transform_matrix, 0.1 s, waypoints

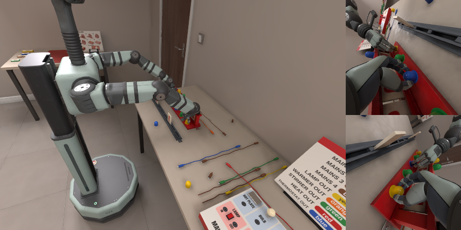R 627 -133 39, 25 0 -97, 0 100 0, 22, tips 13 22 104, 21 56 105, 5 56 106, -8 34 49. L 628 47 39, 26 -1 -97, 0 100 -1, 21, tips 10 -20 104, 22 -54 106, 4 -53 106, -8 -36 47. Base. Camera 152 -857 714, 36 72 -60, 91 -40 7
right matrix: -0.969 0.000 0.247 0.627 0.000 1.000 0.004 -0.133 -0.247 0.004 -0.969 0.039; gripper: 0.022; thumb: 0.013 0.022 0.104; index: 0.021 0.056 0.105; middle: 0.005 0.056 0.106; ring: -0.008 0.034 0.049
left matrix: -0.965 -0.004 0.262 0.628 -0.007 1.000 -0.013 0.047 -0.262 -0.014 -0.965 0.039; gripper: 0.021; thumb: 0.010 -0.020 0.104; index: 0.022 -0.054 0.106; middle: 0.004 -0.053 0.106; ring: -0.008 -0.036 0.047
base: 0.000 0.000 0.000

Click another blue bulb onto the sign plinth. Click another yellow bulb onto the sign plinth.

right matrix: -0.968 -0.002 0.250 0.622 -0.001 1.000 0.004 -0.131 -0.250 0.003 -0.968 0.054; gripper: 0.036; thumb: 0.013 0.013 0.104; index: 0.021 0.066 0.105; middle: 0.005 0.066 0.105; ring: -0.008 0.034 0.052
left matrix: -0.965 -0.004 0.262 0.628 -0.007 1.000 -0.011 0.047 -0.262 -0.012 -0.965 0.049; gripper: 0.035; thumb: 0.011 -0.013 0.104; index: 0.022 -0.064 0.105; middle: 0.004 -0.064 0.105; ring: -0.008 -0.035 0.051
